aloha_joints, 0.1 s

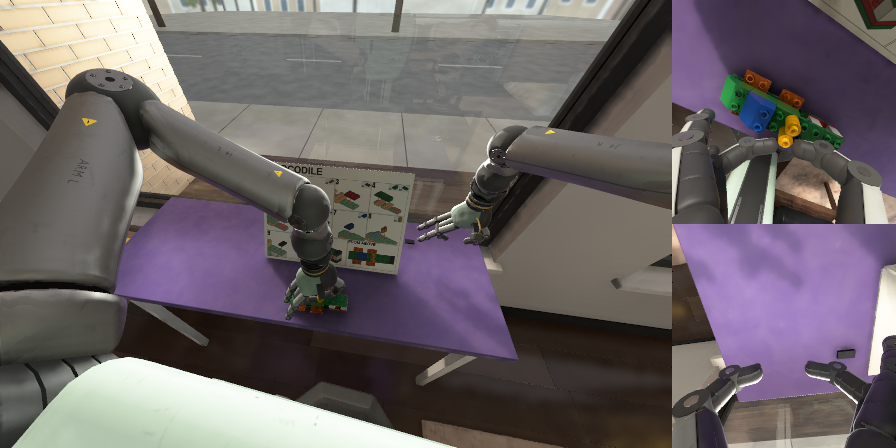R joints 106 31 -118 80 -72 17 48, 612 -240 85, -1 0 -100, 0 100 0, 43, tips 0 -31 129, 23 102 129, 0 29 130, -23 102 129. L joints 109 28 -119 130 -62 3 -54, 367 111 53, -4 -2 -100, 46 -89 0, 13, tips 0 17 128, 23 -82 143, 0 -14 131, -23 -83 142. Torso joints 593. Base. Camera 133 17 609, 66 15 -74, 21 -98 0
[1.902, 0.480, -2.082, 2.271, -1.091, 0.044, -0.945, 0.11, 0.000, 0.017, 0.128, 0.023, -0.082, 0.143, 0.000, -0.014, 0.131, -0.023, -0.083, 0.142, 1.842, 0.534, -2.066, 1.395, -1.262, 0.291, 0.846, 0.34, 0.000, -0.031, 0.129, 0.023, 0.102, 0.129, 0.000, 0.029, 0.130, -0.023, 0.102, 0.129, 0.593, 0.000, 0.000, 0.000]

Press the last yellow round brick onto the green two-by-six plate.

[1.917, 0.485, -2.071, 2.277, -1.098, 0.063, -0.941, 0.12, 0.000, 0.017, 0.128, 0.023, -0.093, 0.136, 0.000, -0.014, 0.130, -0.023, -0.093, 0.136, 1.842, 0.534, -2.066, 1.395, -1.262, 0.290, 0.846, 0.34, 0.000, -0.031, 0.129, 0.023, 0.102, 0.129, 0.000, 0.029, 0.130, -0.023, 0.102, 0.129, 0.594, 0.000, 0.000, 0.000]
